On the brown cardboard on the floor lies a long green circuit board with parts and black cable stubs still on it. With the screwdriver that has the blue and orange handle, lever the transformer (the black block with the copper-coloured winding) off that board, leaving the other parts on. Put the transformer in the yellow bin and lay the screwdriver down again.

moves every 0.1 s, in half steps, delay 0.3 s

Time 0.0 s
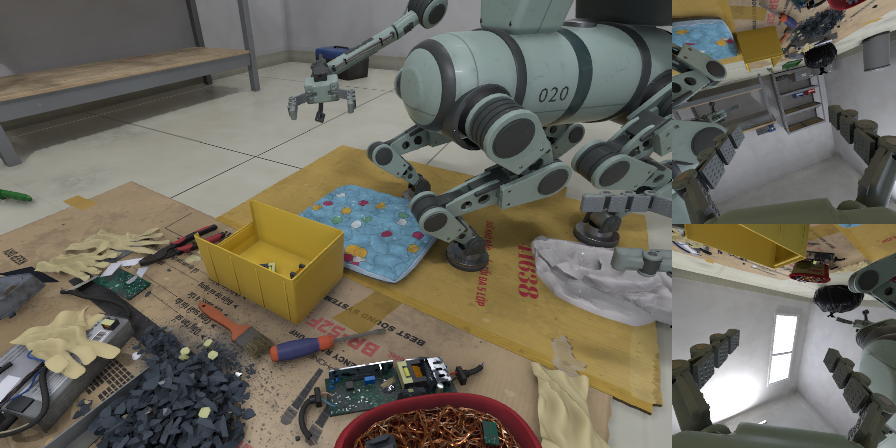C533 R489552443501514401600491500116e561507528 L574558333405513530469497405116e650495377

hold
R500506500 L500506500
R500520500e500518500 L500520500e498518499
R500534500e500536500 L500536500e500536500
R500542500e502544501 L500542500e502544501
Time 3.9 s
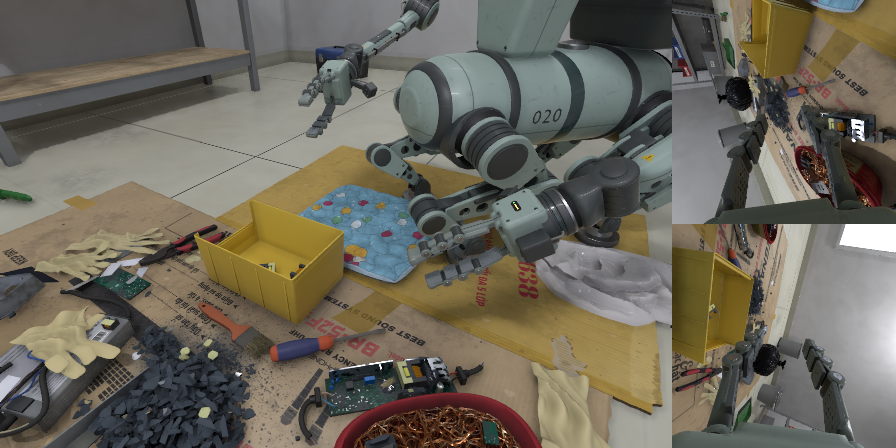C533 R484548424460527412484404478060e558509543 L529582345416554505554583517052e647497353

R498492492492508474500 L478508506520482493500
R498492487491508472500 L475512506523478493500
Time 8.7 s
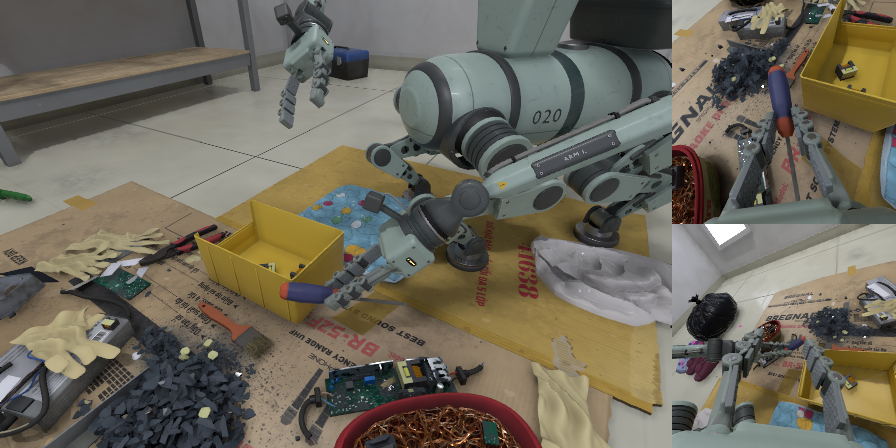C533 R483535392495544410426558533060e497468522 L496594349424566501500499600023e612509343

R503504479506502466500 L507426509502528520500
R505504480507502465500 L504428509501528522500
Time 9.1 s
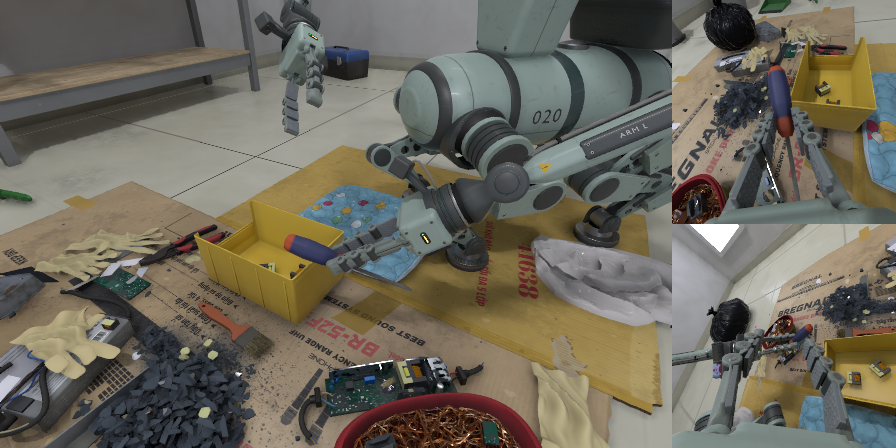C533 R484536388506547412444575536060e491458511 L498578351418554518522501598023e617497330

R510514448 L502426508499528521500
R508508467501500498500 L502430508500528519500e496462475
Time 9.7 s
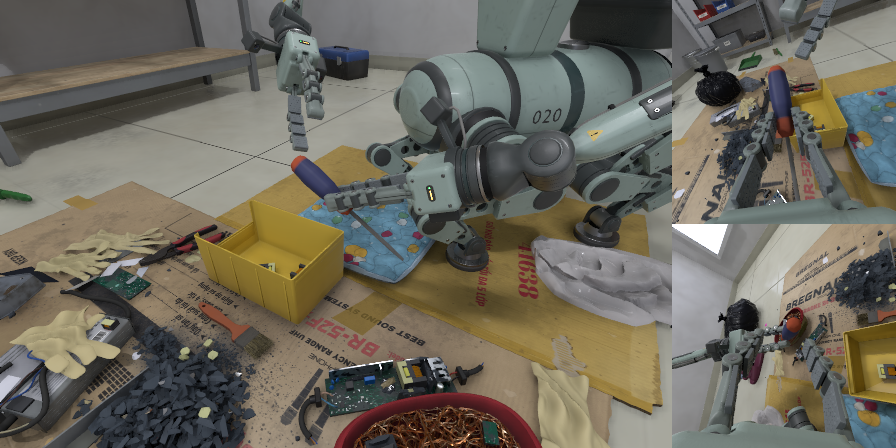C533 R486538377514548414460583540060e488453494 L499555354418536545551509586023e616481317

hold
R503514479
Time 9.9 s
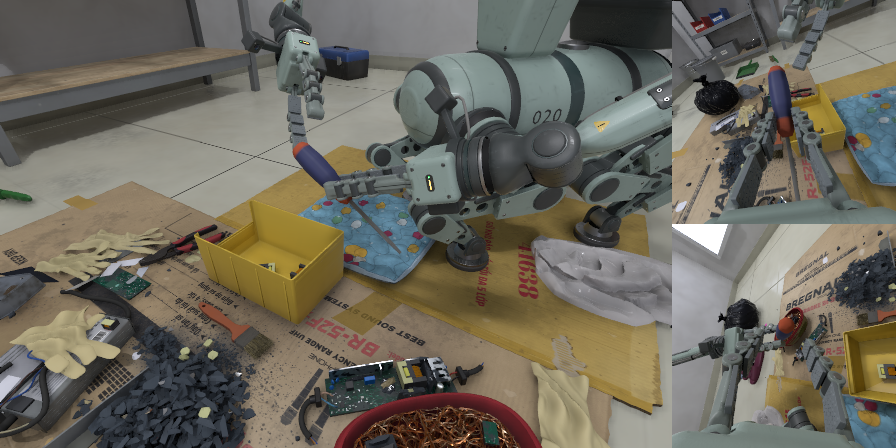C533 R486538377514548414460583540060e488453494 L499552354419534547553511584023e615479316

R507528457497500501500
R511532451
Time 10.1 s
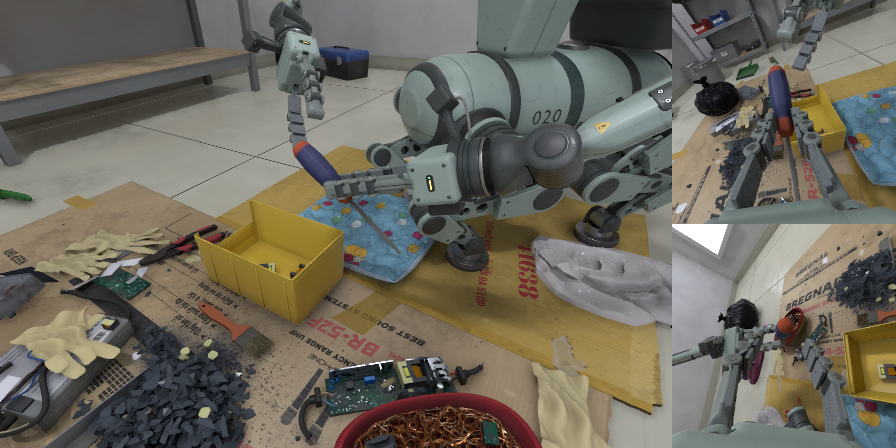C533 R486538377514548414460583540060e488453494 L499552354419533548554511584023e615479315

R507528457
R505522464
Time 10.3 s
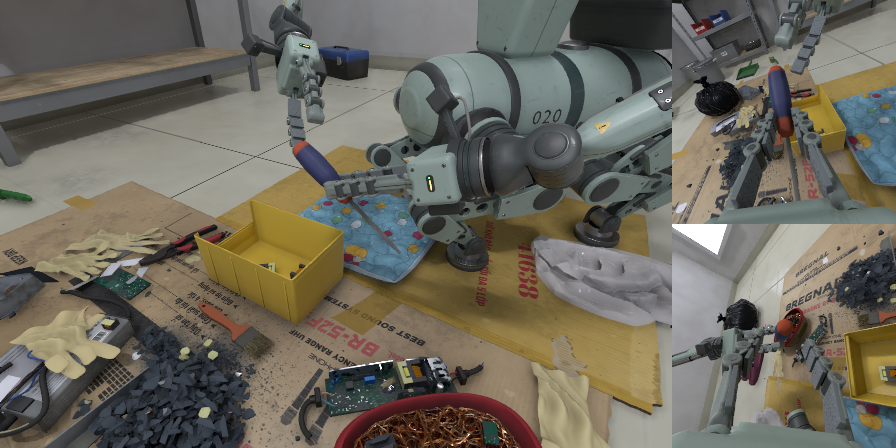C533 R486540374514548413460583539060e489454492 L499552354419533547553511584023e615479316

R505518473 L500500500
R502510485
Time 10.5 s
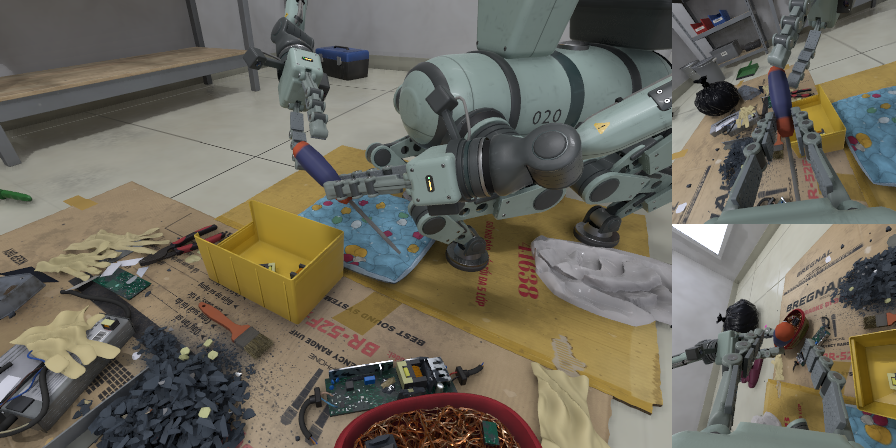C533 R487544369514547413460583539060e490459487 L499552354419534547553511584023e615479316

hold
hold
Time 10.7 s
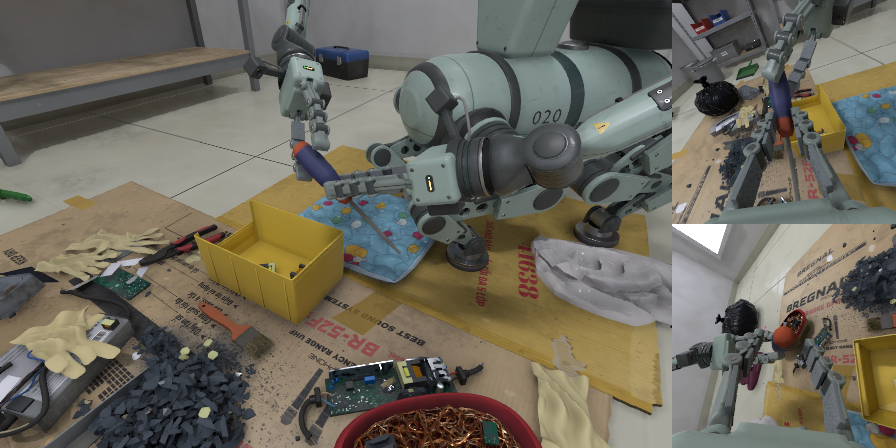C533 R488546365514547413460583539060e491461483 L499552354419534547553511584023e615479316

R499498502500500500460
R500498500500500500460
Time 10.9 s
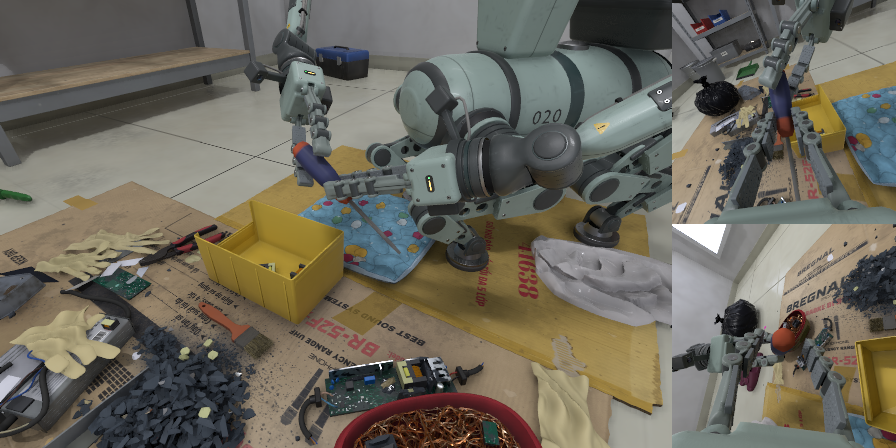C533 R488547364514547413460583539060e492462481 L499552354419533547553511584023e615479316

R500500500500500500460
hold
R500500500500500500460
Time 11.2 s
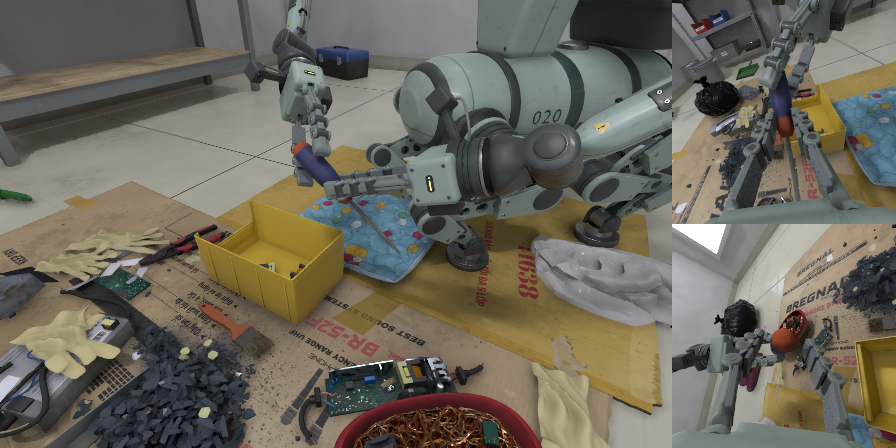C533 R488547364514547413460583539060e492462481 L499552354419533547553511584023e615479316

R500500500500500500460
R499500502500500500466
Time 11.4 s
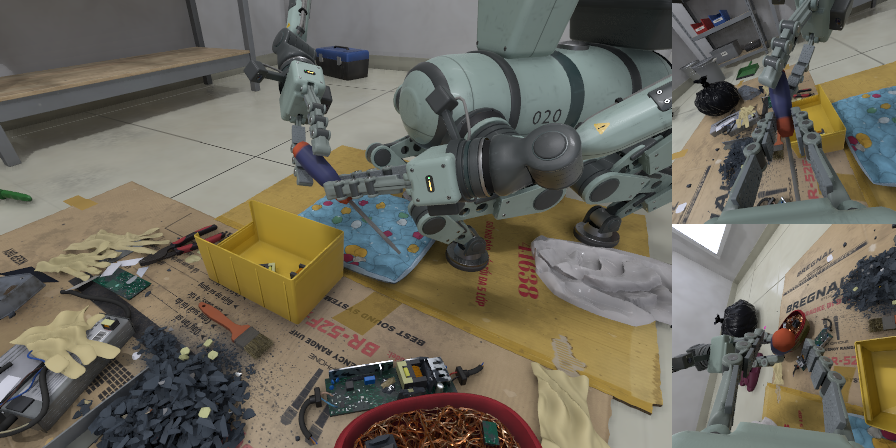C533 R488547364514547413460583539057e492462481 L499552354419533547553511584023e615479316

R499502502
hold
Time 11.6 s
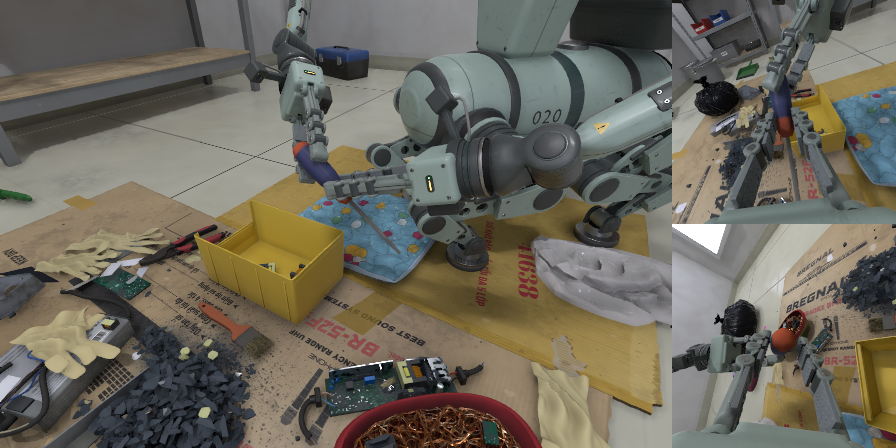C533 R488547364514547413460583539034e492462481 L499552354419534547553511584023e615479316

hold
L500498500502500501529
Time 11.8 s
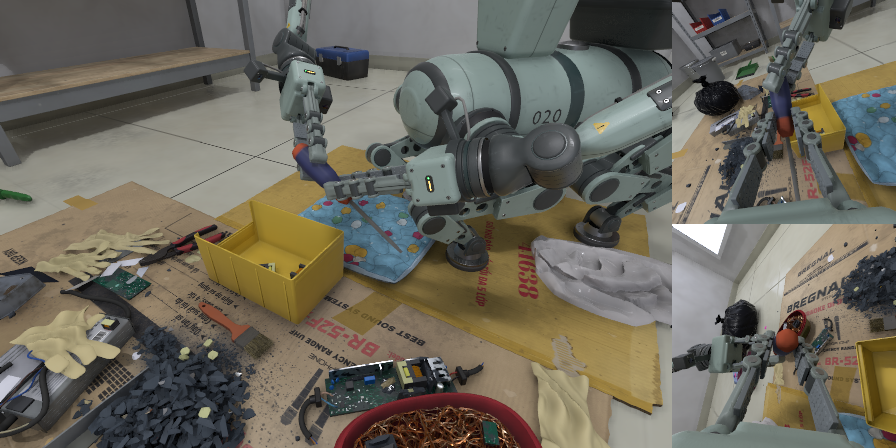C533 R488546364514547413460583538029e492462481 L499552354419534547554511584023e615479316

R499504502503502499500 L504498498502500501518
L522490487
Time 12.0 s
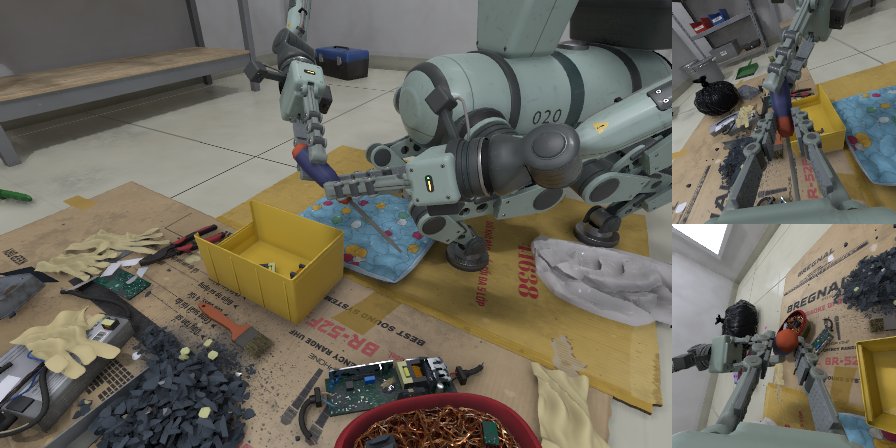C533 R488546364514547413460583538028e492462481 L499552354419534547554511584023e615479316

L543482474500498500500
L562480467500496500500
R504500498501498503500 L569484462501492498500
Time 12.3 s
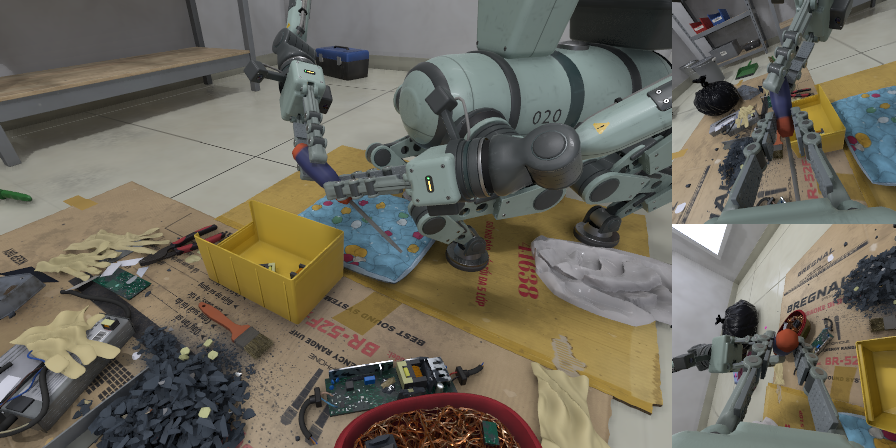C533 R488547364514547413461583539028e492462481 L499552354419534548554511584025e615479315

R519504491501492514500 L568504464502484492500
R536508482503486527500 L563524468503476488500
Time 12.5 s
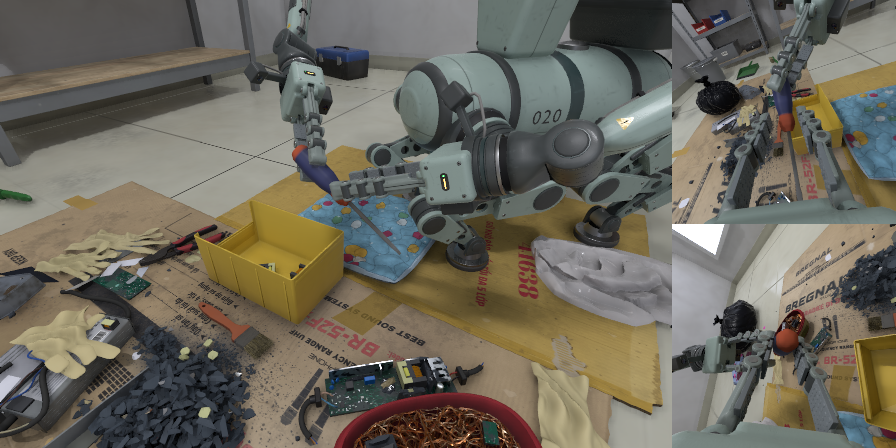C533 R488547364513548413461583540028e492462481 L504550352419534547553511584042e619475314

R547512476502484532500 L556546475501470487500
R548512477502484532500 L548560482501470487500
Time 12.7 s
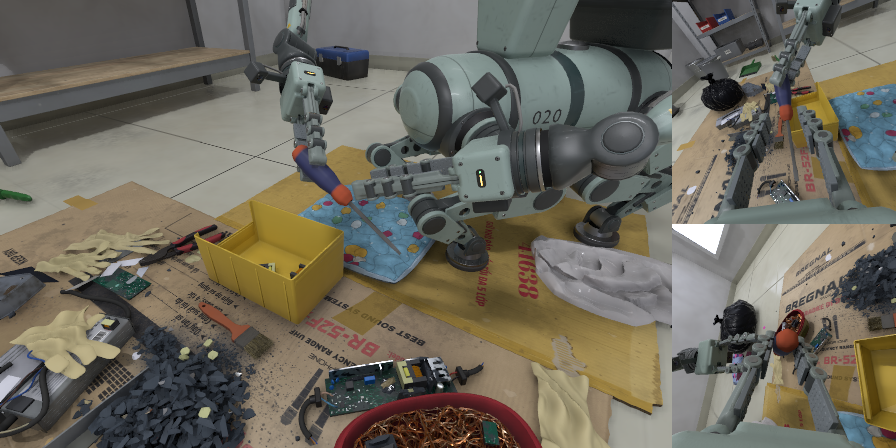C533 R488547364513548413460583540028e492462481 L512548347417534545551510586041e624469314

R547512479502484532500 L543568486502470485500
R543512479504484533500 L539568488502472485500
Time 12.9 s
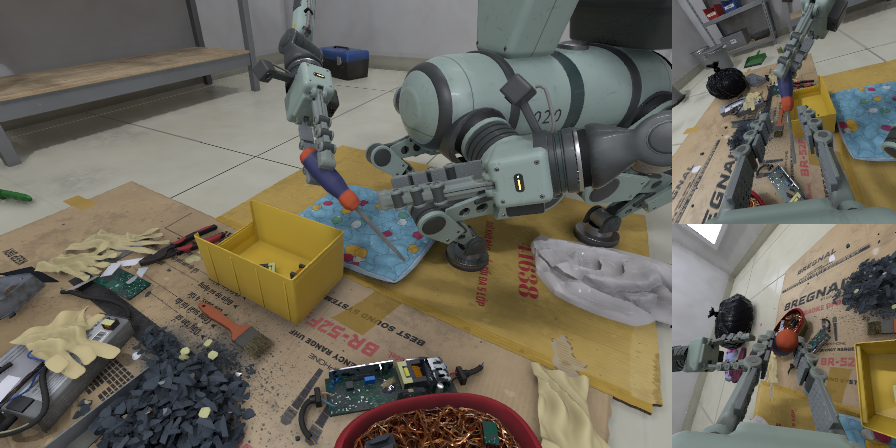C533 R492548362513550414450578538028e492463480 L518550344416538538544507590041e630467315

R544516480504482533500 L539570488502472485500
R544516477502482532500 L539570488502470485500
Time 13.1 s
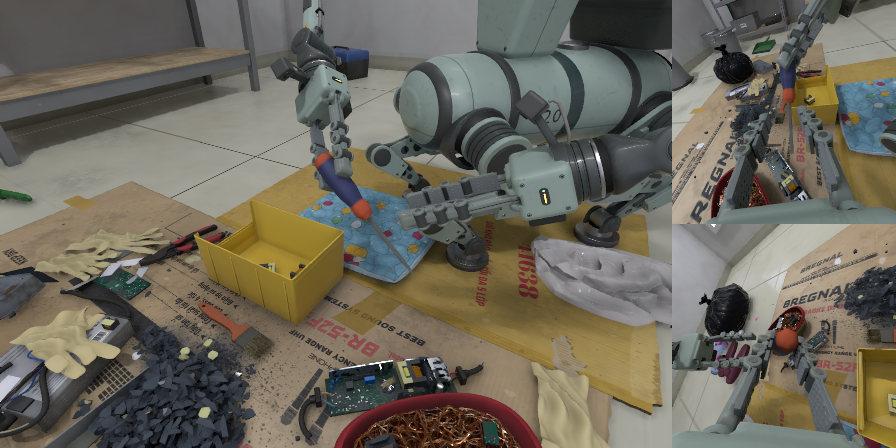C533 R497550359512553416438571535028e493466479 L524557342414542528533505594041e637471320

R543518479502484532500 L538568490502470485500
R543522479502484532500 L538568490501470487500
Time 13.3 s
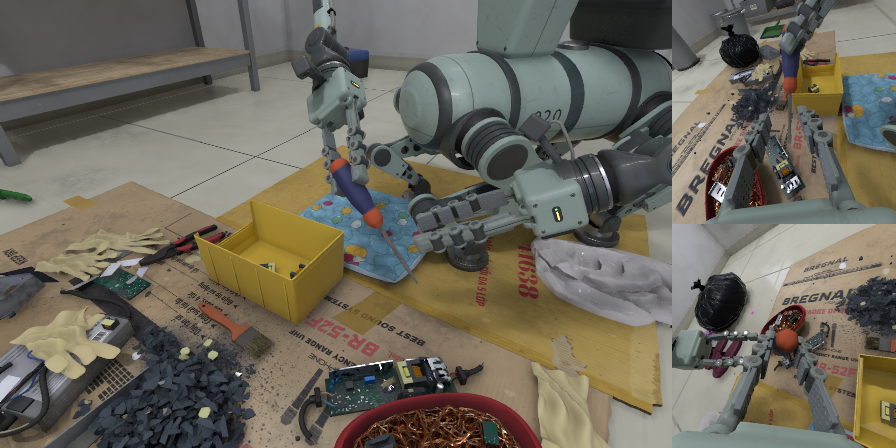C533 R502551357510555417428562532028e494468477 L528564340414547520523503597041e642476326

R540526480502484532500 L538568487501472487500
R536528479502484532500 L539570488502472485500
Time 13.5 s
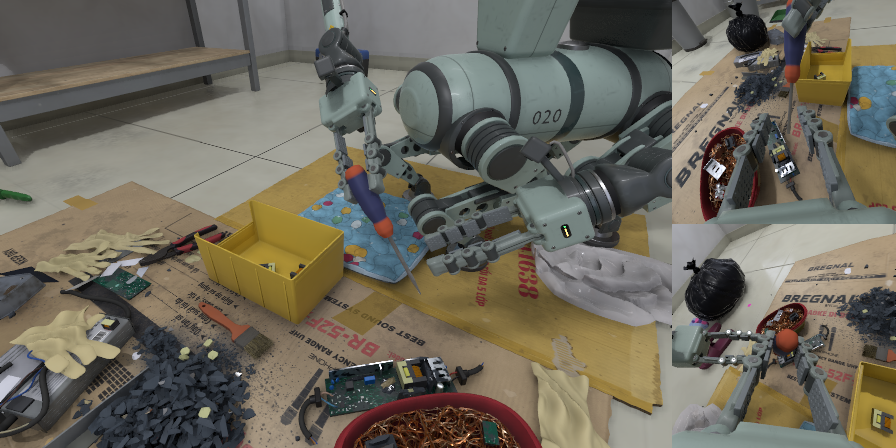C533 R507553355509557419419552527028e496470475 L532572339415552510512501599041e646481333

R535530481503484534500 L538568487502470485500
R535534481504484533500 L538566490502472485500
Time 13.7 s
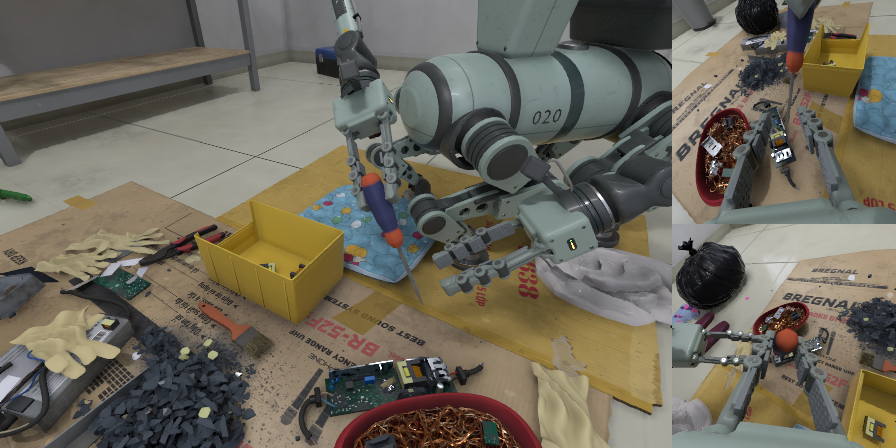C533 R511555352507559420412541523028e498472472 L536579338417556501501500600041e649487342

R532538482503486527500 L535560493500480488500
R531540479502488524500 L530552492500488493500
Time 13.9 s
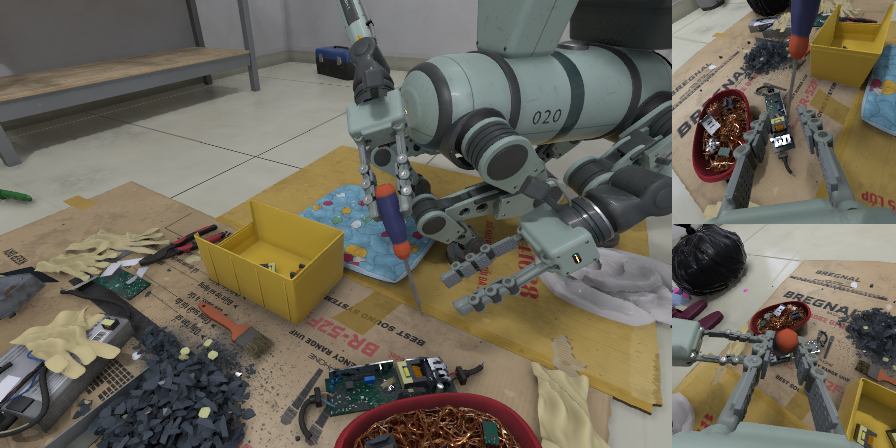C533 R515558350505560420406530517028e500475469 L541587336420560493491499600041e651492349

R531540479501492514500 L516530496499494497500
R529534482
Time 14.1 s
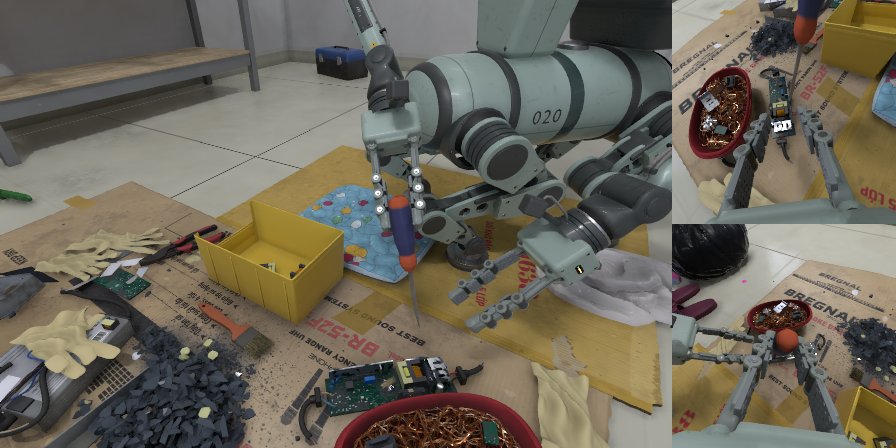C533 R519562348502562421402517512028e503478466 L545594335425565486480499598041e652497358

R516520493
R505506499 L501500498
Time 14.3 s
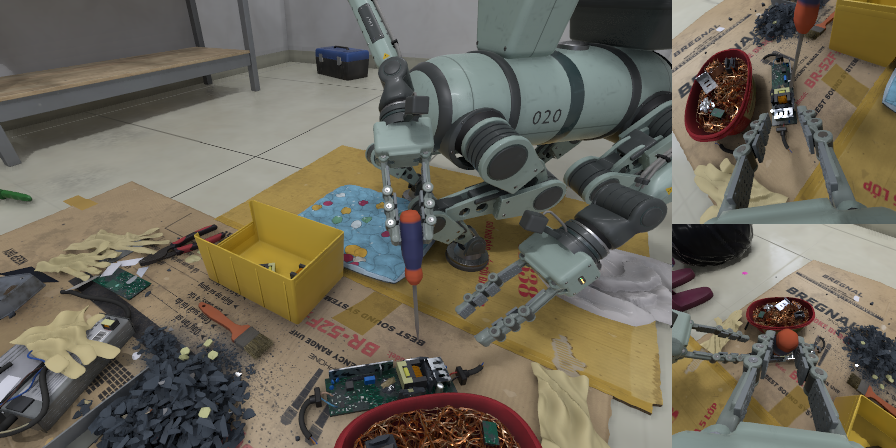C533 R523567345500562422401508507028e506481462 L548600334428567482475500597041e651500362

hold
R500500500 L500500500
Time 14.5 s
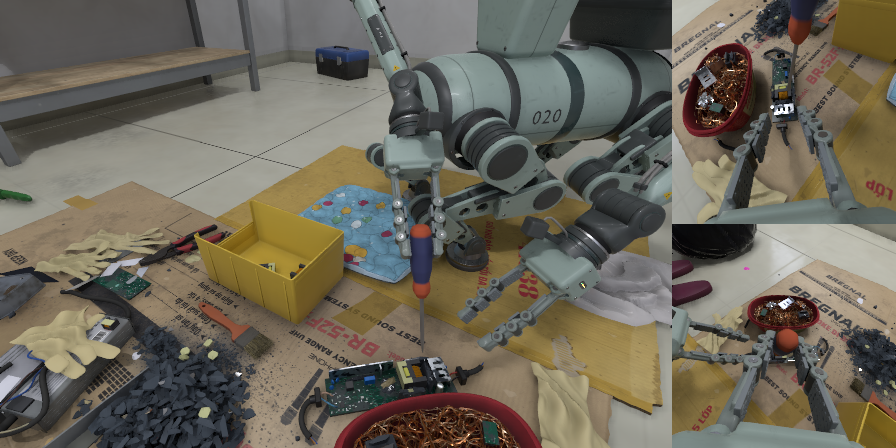C533 R526571343499563422400506505028e510485460 L549602334428567481475500597041e650500363

L496502500500500500460
R501504498 L475520492
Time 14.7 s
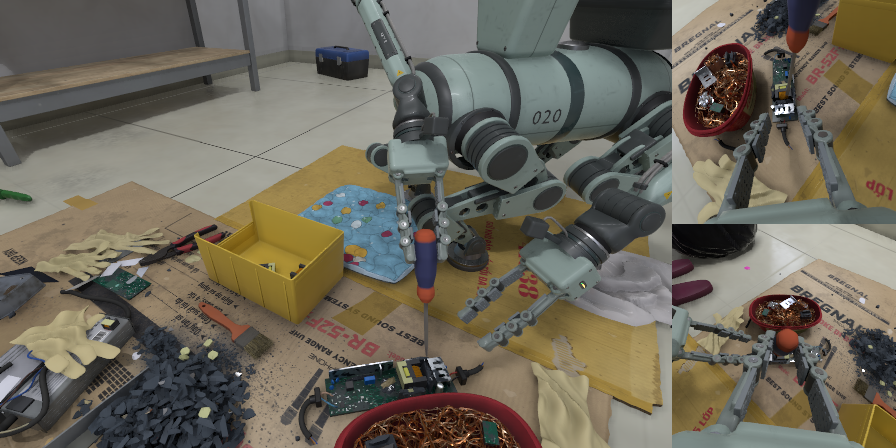C533 R527572343499563422400506506028e511486460 L549602334428567481475500597041e651500363

R499508497499500502500 L453538486
R500510496 L453544486
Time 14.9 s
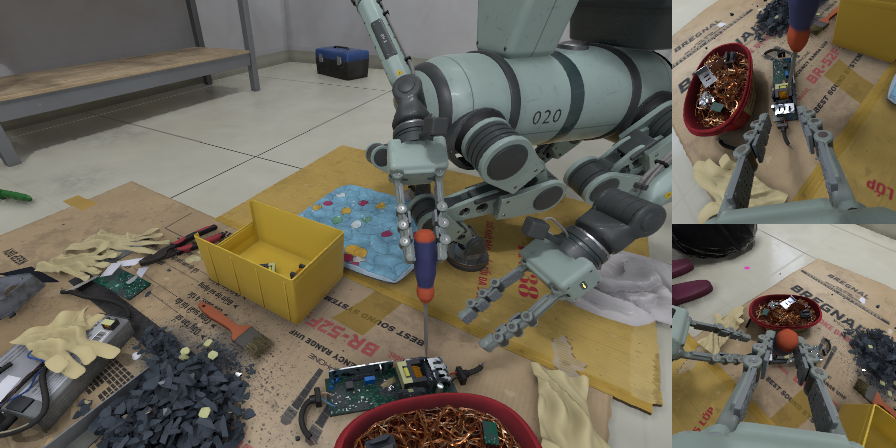C533 R526572343499563422400506506028e511486460 L549602334428567481475500597041e651500363

R500508496 L468544491
R500508496499500502500 L481538496
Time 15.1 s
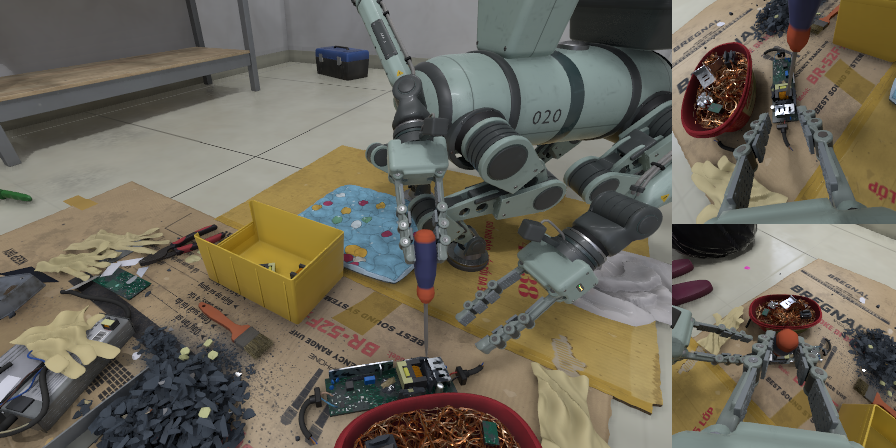C533 R526572343499563422400506506028e511486460 L547604334428567481475500597039e648502363

R499508497 L489532498
R501506498 L494526499
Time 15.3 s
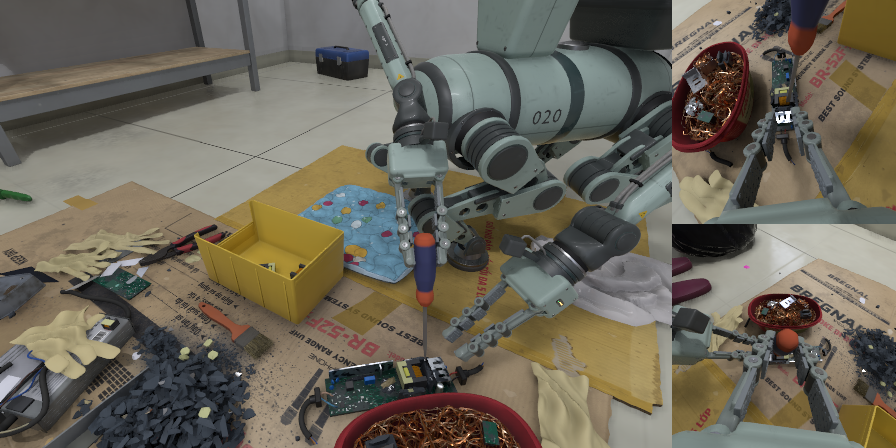C533 R526573342499562422400505505028e512487459 L541609332428567481475500597017e642506361

L495520497
hold
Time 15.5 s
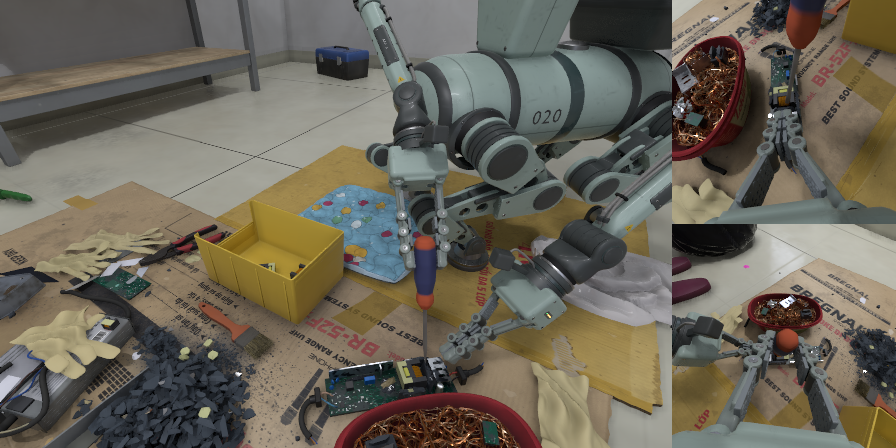C533 R526574342499562422400505506028e513488459 L539613331428567481475500597000e637509361

L500508500
hold
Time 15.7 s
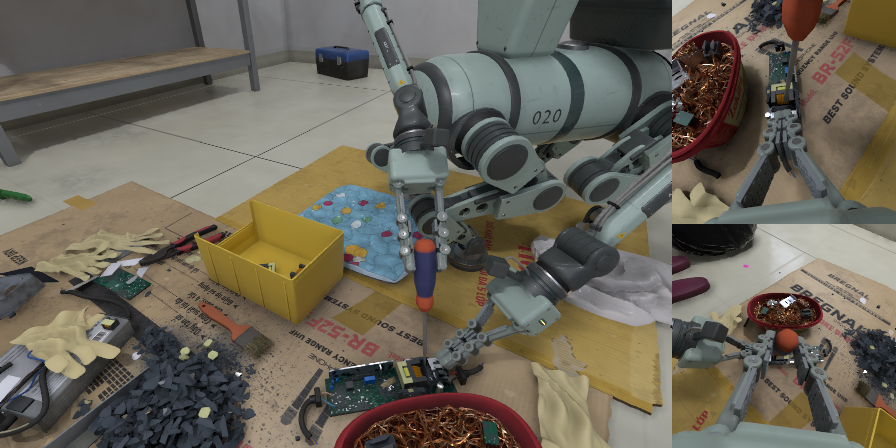C533 R527575342499562422400505505028e514489459 L538616331428567481475500597000e634510360

L502506501
hold
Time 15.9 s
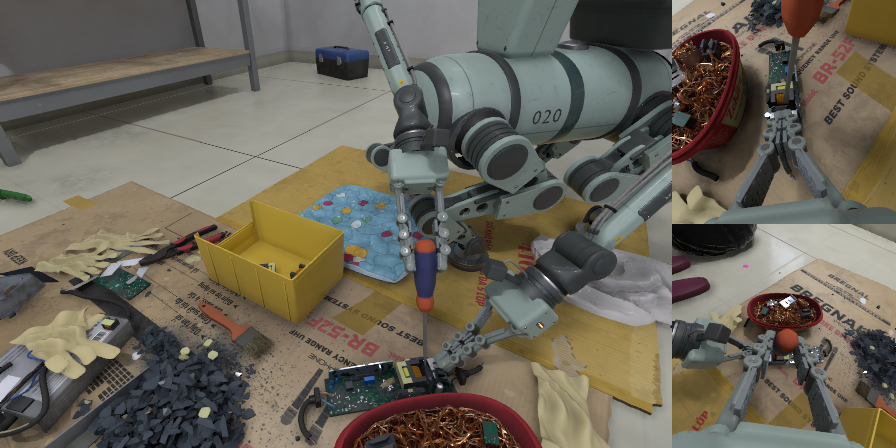C533 R527575342498562422400505505028e514489459 L538617331428566481475500597000e633510360

R498500499
R498502499
R498506496
R500514496
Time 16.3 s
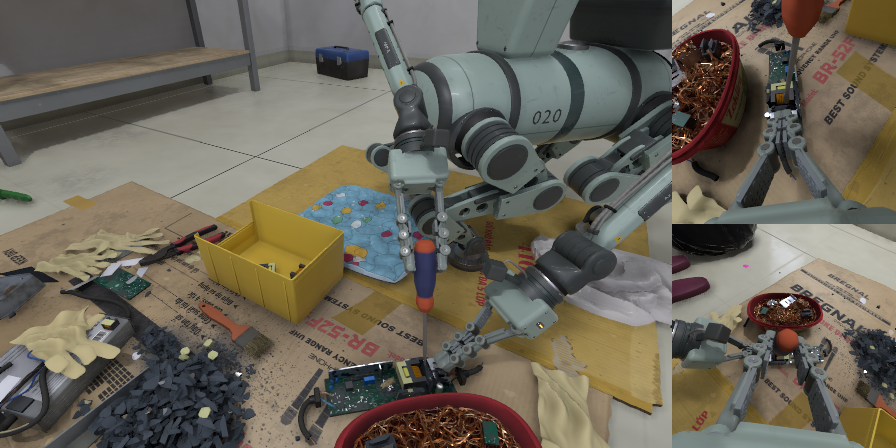C533 R526575342498562422400504505028e514489459 L538617331428566481475500597000e633510360

R500518496499500502500
R499518497
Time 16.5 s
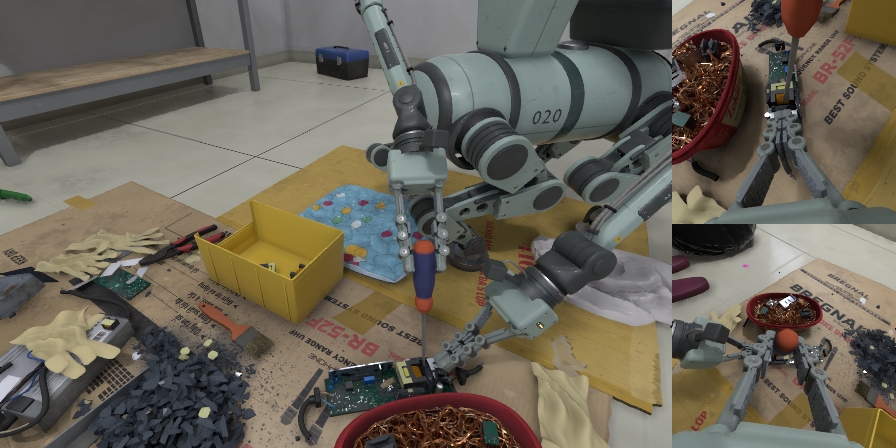C533 R526575342498562422400504506028e514489459 L538617331428566481475500597000e633510360

R499516497
R499514497
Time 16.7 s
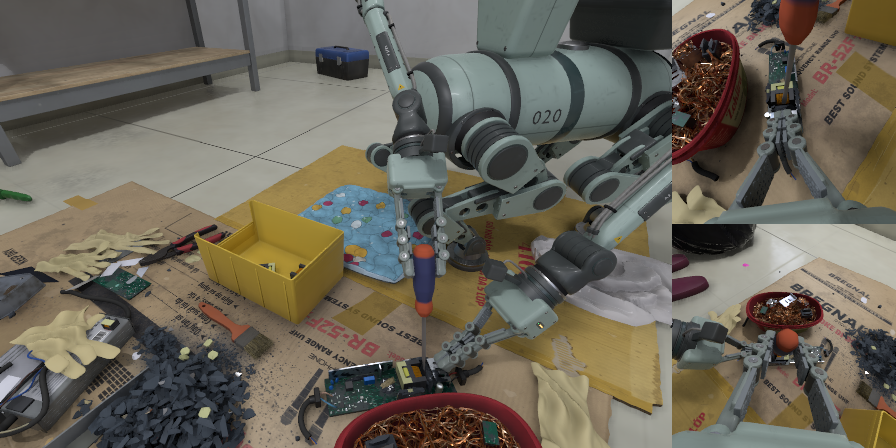C533 R526577341498562421400504505028e515490458 L538617331428566481475500597000e633510360

R499512497
R497508498500502500500
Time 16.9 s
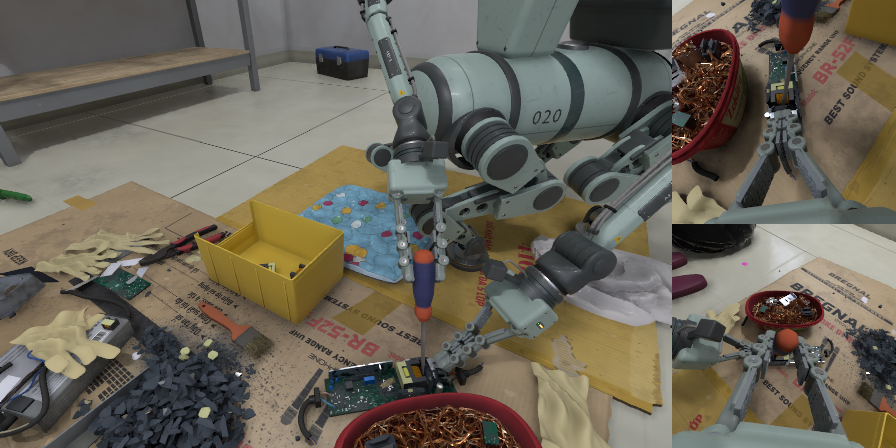C533 R526579340498562421400504505028e517492458 L538617331428566481475500597000e633511360

R494506499501502498500
R494506499502500497500
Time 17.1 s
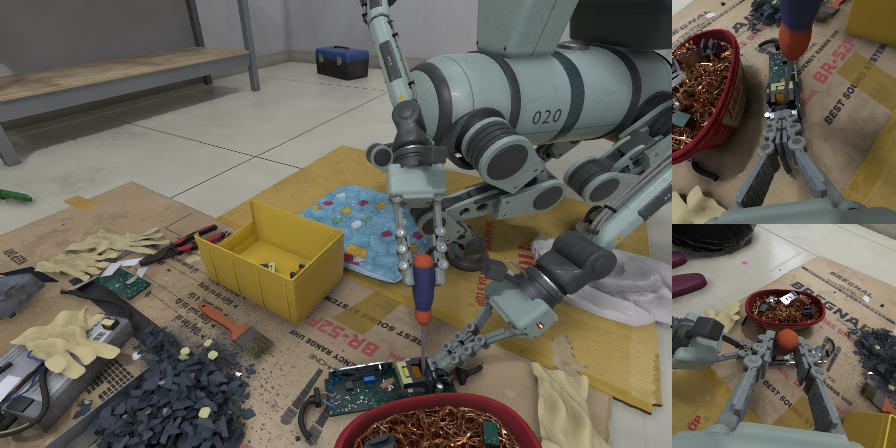C533 R526580340499562421400504505028e519493457 L538617331428566481475500597000e633510360

R497502498
R496502500501500498500
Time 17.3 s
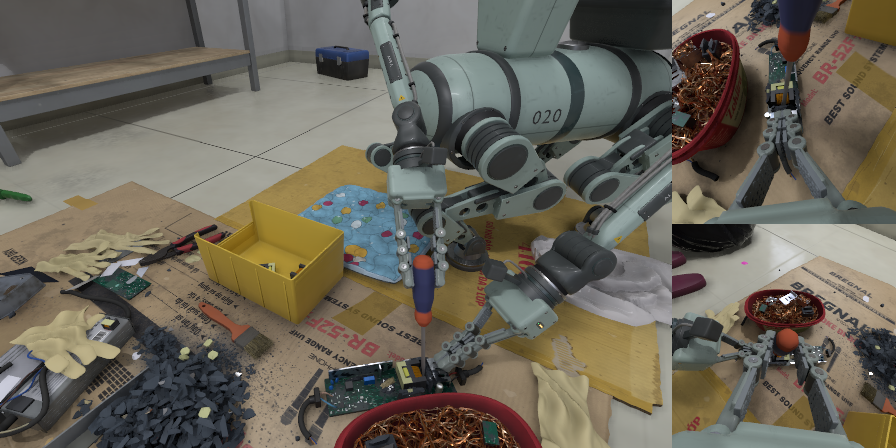C533 R526581340498562421400504506028e519493457 L538617331428566481475500597000e633510360

R496502500499500497500
R497502498499500497500
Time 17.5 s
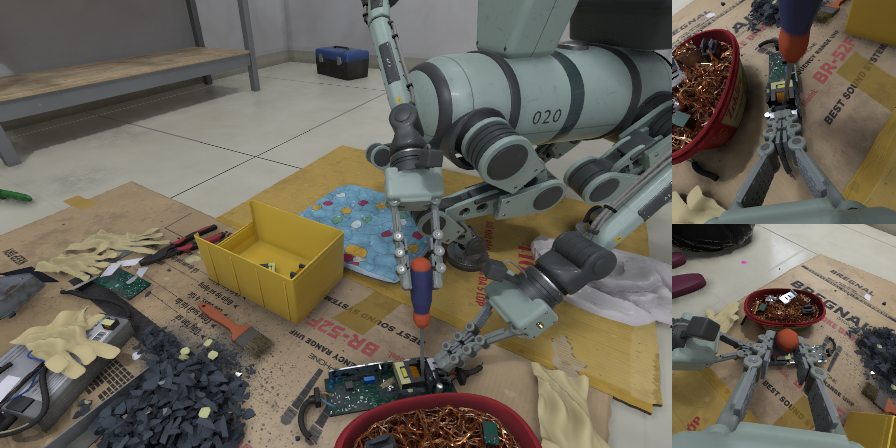C533 R525581340499562422400506505028e519493456 L538617331428566481475500597000e633511360

R496502500500500496500
R496502500
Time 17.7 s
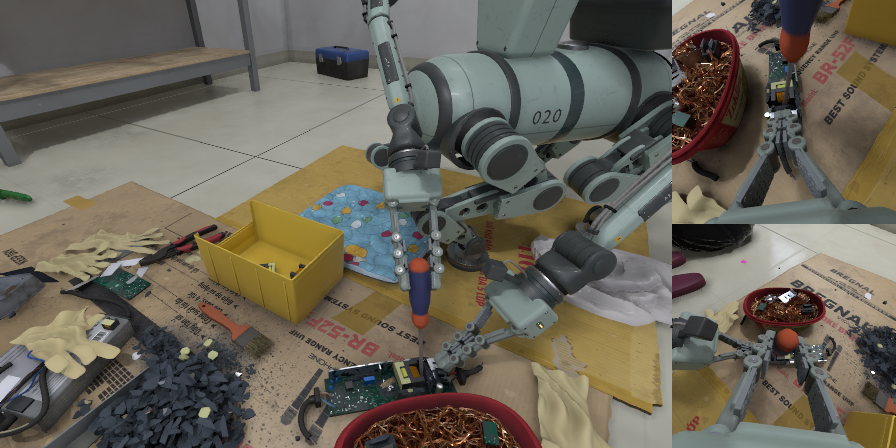C533 R525582340500562422400506505028e519493456 L538617331428566481475500597000e633511360

R495502497501500498500
R497504498501500498500
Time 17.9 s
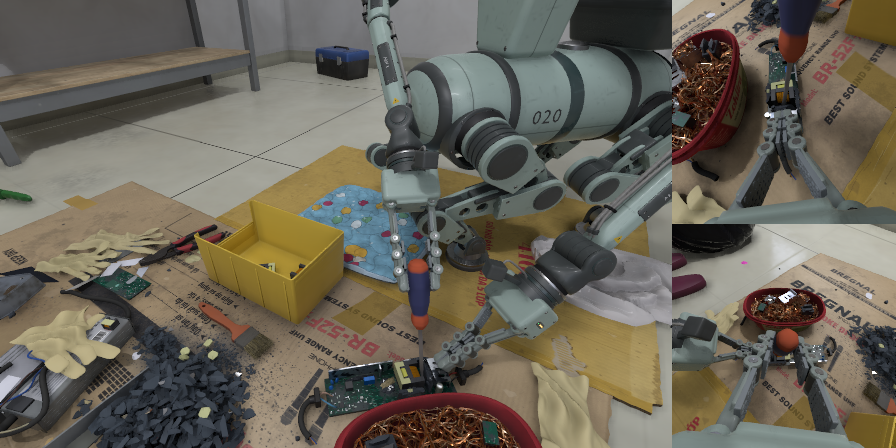C533 R524582339501562422400508505028e520493456 L538617331428566481475500597000e633511360

R496504500
R496502500499500497500
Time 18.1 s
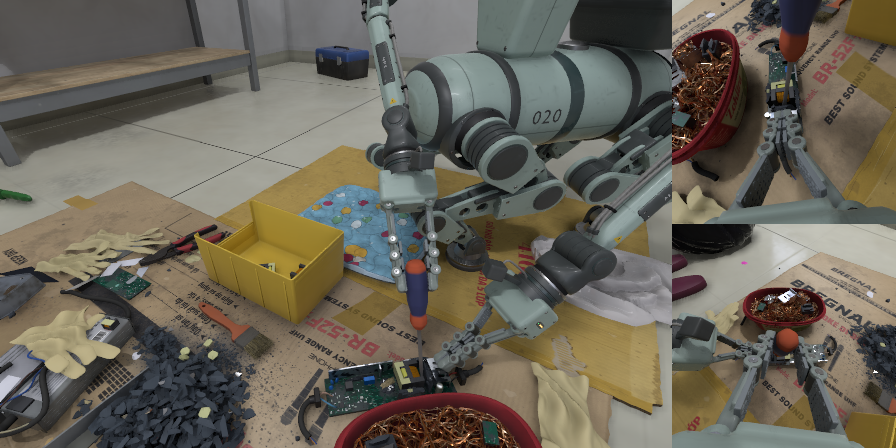C533 R524582339501562422401509505028e519492455 L538617331428566481475500597000e633511360

R496504500
R496504500502502497500
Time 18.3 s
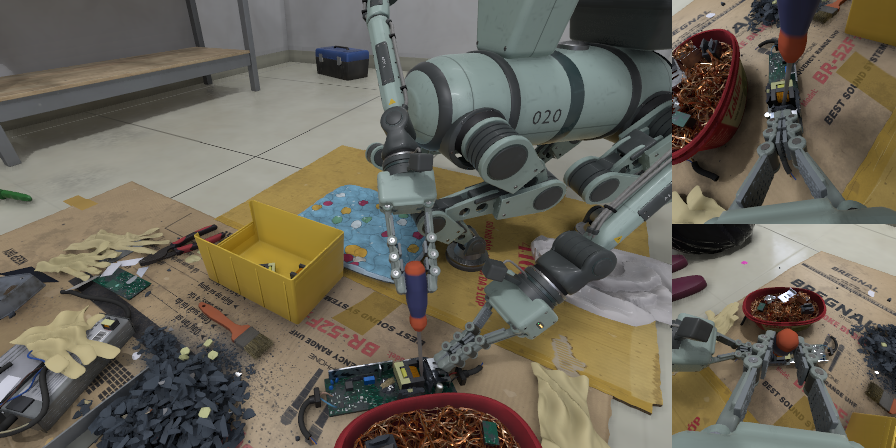C533 R523582339502562422401510505028e520492454 L538617331428566481475500597000e633511360

R496504500502502497500
R496504500
